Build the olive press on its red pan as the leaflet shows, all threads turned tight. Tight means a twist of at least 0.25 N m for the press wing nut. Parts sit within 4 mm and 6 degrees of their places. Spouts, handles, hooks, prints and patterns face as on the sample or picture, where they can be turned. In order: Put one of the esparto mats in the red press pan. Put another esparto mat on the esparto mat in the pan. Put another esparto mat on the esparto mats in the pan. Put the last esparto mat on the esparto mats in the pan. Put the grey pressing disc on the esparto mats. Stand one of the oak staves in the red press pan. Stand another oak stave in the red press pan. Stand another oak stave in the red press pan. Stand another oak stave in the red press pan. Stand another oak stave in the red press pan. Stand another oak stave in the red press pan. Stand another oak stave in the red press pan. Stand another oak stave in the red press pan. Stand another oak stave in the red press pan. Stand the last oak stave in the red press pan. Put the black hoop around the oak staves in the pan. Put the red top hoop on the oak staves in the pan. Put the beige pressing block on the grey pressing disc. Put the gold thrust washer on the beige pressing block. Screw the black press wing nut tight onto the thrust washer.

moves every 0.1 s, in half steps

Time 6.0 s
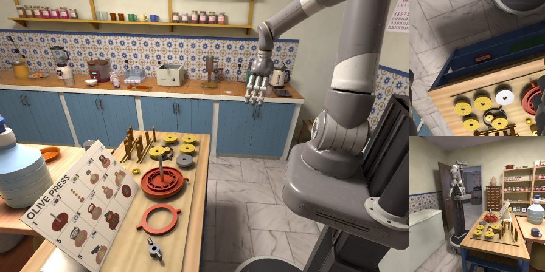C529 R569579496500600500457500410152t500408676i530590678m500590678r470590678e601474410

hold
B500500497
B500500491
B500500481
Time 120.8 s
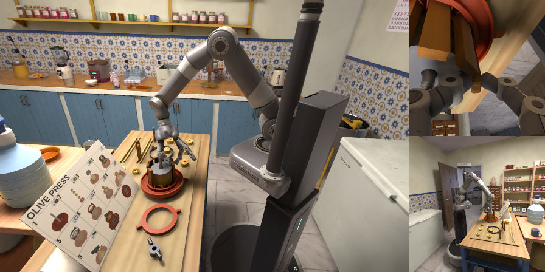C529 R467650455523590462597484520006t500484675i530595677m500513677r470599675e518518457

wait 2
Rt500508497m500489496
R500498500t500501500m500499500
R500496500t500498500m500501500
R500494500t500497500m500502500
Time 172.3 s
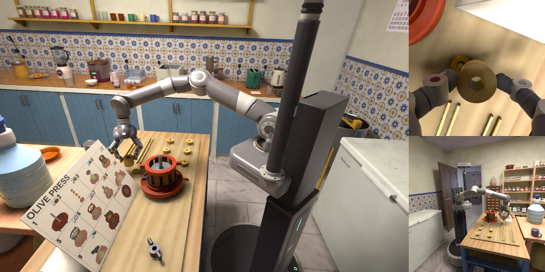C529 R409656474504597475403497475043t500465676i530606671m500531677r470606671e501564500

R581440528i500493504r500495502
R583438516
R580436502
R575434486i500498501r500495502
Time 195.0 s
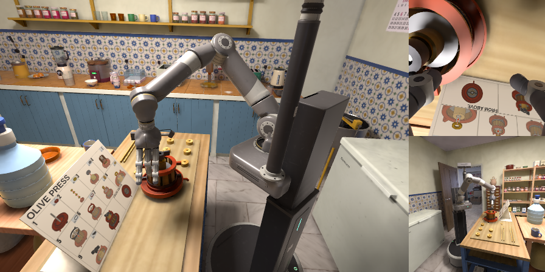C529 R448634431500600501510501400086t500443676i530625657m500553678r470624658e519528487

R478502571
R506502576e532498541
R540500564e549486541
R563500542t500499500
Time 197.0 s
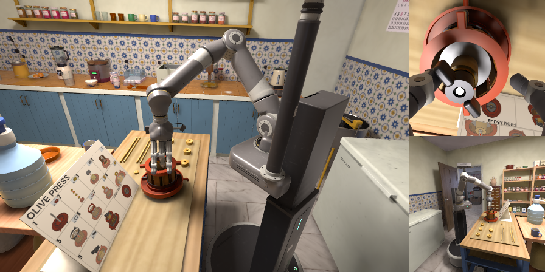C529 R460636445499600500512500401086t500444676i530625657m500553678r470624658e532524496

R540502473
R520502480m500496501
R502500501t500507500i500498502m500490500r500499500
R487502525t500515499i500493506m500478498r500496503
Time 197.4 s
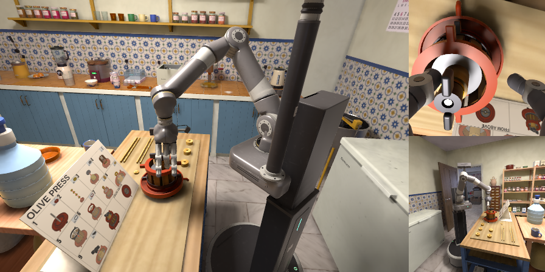C529 R463636443500600500512500401078t500445676i530624658m500547678r470622660e534521495

R471504536t500524497m500468493r500493506
R461504536t500527496i500492506m500466491r500492506
R459504525t500502501i500505495m500505502r500508493
R465504514t500502502i500507494m500512506
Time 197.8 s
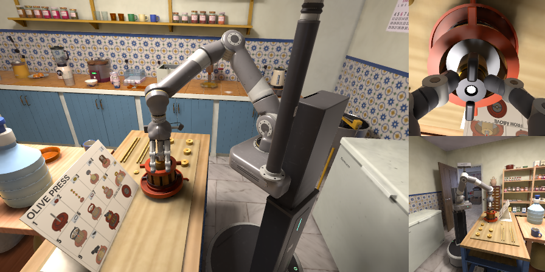C529 R455637450500600500511500401036t500465675i530619661m500524675r470618663e531525497

R480502507t500498502m500507505
Rt500512498i500499501m500482496r500499500
Rt500521494i500493506m500466488r500493506
Rt500504500i500501499m500502501r500502498
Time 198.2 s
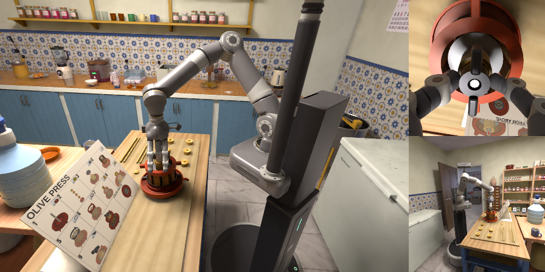C529 R454637450500600500511500401032t500468675i530622660m500524677r470620660e529526497

Rt500504499i500501499m500493498r500503498
Rt500514496i500497502m500478492r500498502
Rt500523492i500492506m500463483r500492506
Rt500523492
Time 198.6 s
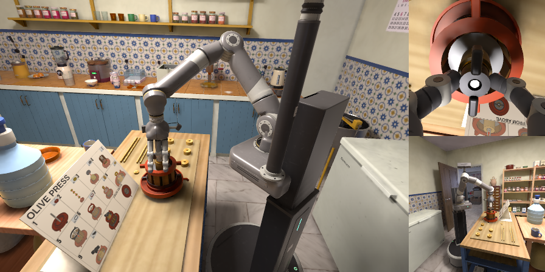C529 R454637450500600500511500401031t500469675i530617663m500524677r470617664e529526497

Rt500524492i500492506m500463483r500492506
Ri500492505r500492505
Ri500492505r500492505
Ri500492505r500492505
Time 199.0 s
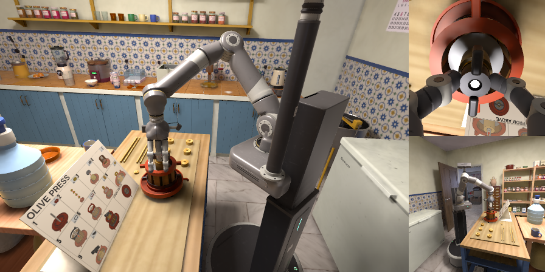C529 R454637450500600500512500401030t500470675i530608669m500524677r470608670e529526497

R498498499500502500500i500492505r500492505
R497498500500514500500i500492505r500492505e499502502
R499498502500528500500i500491504r500493503
R499498502500548500500i500492504r500496502
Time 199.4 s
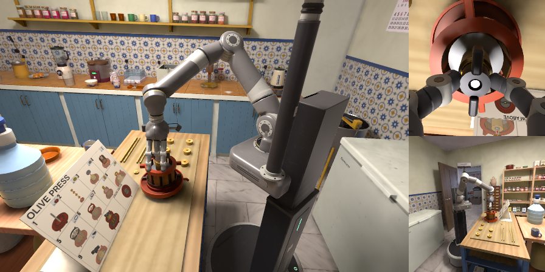C529 R454637450500600500496500400031t500470675i530598675m500524677r470598675e529526497

R497500500500568500500
R499500502502586501500r500497501
R499500502502596501500e504482478
R499500502500598500500
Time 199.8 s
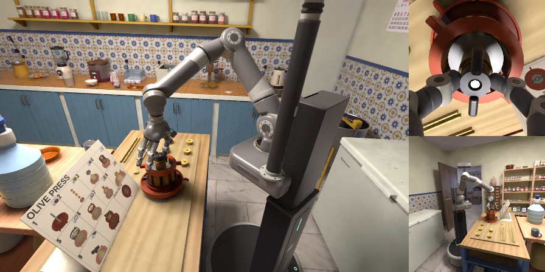C529 R453637450500600500435500424030t500470675i530594676m500524677r470595676e530522493

R500500503500598500500
R502500501500592500500
R503500502500582500500
R502498504500572500500e504490485
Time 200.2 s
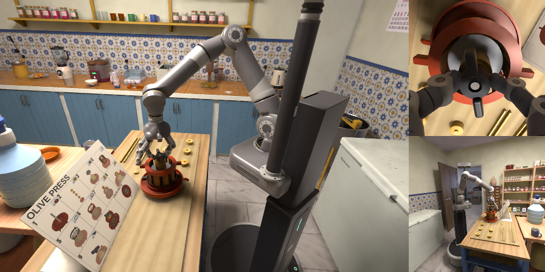C529 R453637449500600500402500481029t500471675i530594676m500524677r470595676e530519487

R502500507500564500500
R503500510500552500500
R504500505500544500500
R503500502501536498500
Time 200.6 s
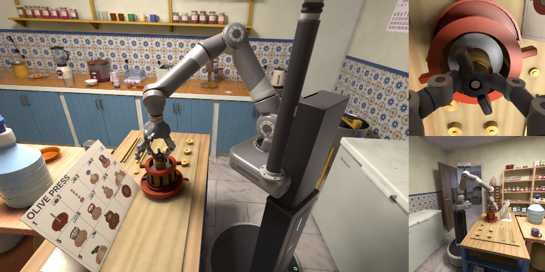C529 R453637450499600500402499518028t500471675i530594676m500523677r470595676e531517484

R504500501501528498500
R504500501
R504500501498506499500
hold
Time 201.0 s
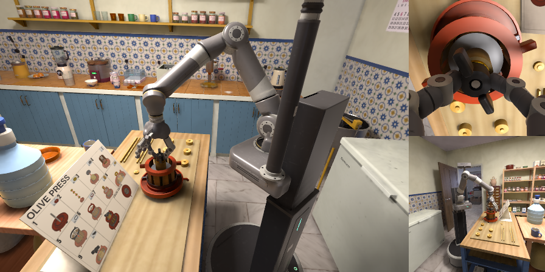C529 R453637450500600500403500526028t500471675i530594676m500523677r470595676e531517483

hold
R504498501t500511497m500480493
Rt500501500m500499500
R504498501t500498500m500501500
R504494501t500497500m500502500
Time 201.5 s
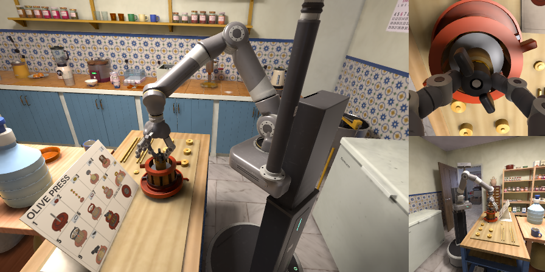C529 R453637450500600499404500527033t500470675i530594676m500527678r470595676e531516483

R502482501t500496500m500502500
R503464502t500492500i500509496m500508499r500509496
R510440513t500491500i500517491m500513499r500517491
R520424527i500520488m500510500r500517490
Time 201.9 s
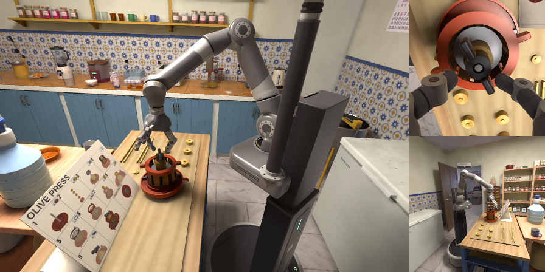C529 R455627452500600500404500527050t500462675i530606671m500536677r470606671e536513481

R535428551i500519487r500516489
R545440571i500514489r500514489e577468490
R548450576i500510492r500511492e572472486
R546456569r500507495e562476476
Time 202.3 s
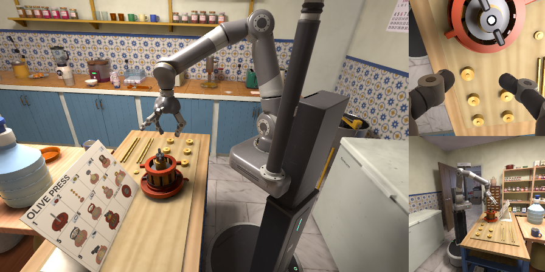C529 R464614467499600499404500527055t500460675i530623659m500538678r470623659e553505477

R535468551r500503497e544482478
R522480534501500498500i500501499r500501499e526490485
R510490517r500501499
Rr500504496
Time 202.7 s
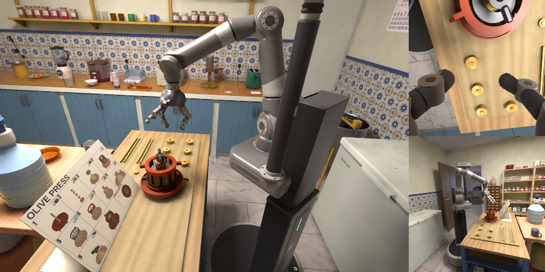C529 R469610473500600500404500527055t500460675i530624657m500538678r470622659e560502473

R500500500
Rr500503497
Rr500504496
hold
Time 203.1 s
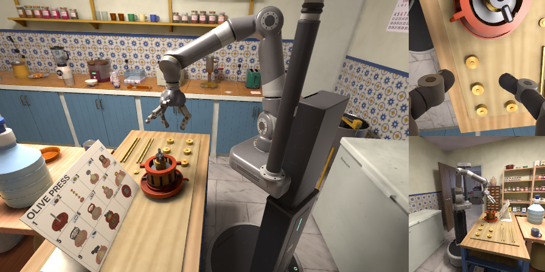C529 R469610473500600500404500527055t500460675i530624657m500538678r470622659e560503473

hold
hold
hold
hold
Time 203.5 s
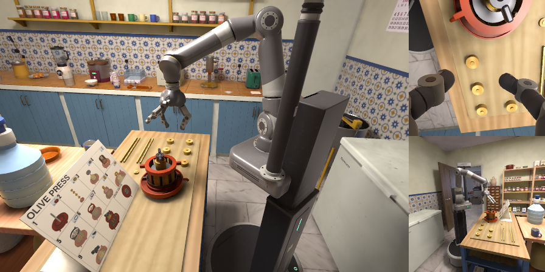C529 R469610473500600500404500527055t500460675i530624657m500538678r470622659e560503474

done
